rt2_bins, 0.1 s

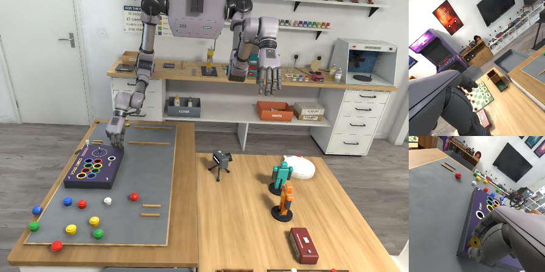R 390 -345 951, -1 1 -100, 97 -23 -1, 17, tips 16 31 124, 22 64 126, 5 62 124, -12 43 55, -28 40 51. L 589 256 1362, 0 0 -100, -100 0 0, 96, tips 15 12 123, 26 -105 124, 5 -106 125, -16 -106 122, -40 -102 103. Base. Camera 1650 3 1723, -87 5 -48, 1 100 7

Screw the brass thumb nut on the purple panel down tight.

0 128 128 128 128 129 89 250 128 126 129 128 129 128 128 129 128 128 128 128 128 128 128 128 128 128 128 128 128 0 128 128 128 128 128 128 128 128 128 128 128 128 128 128 128 128 128 128
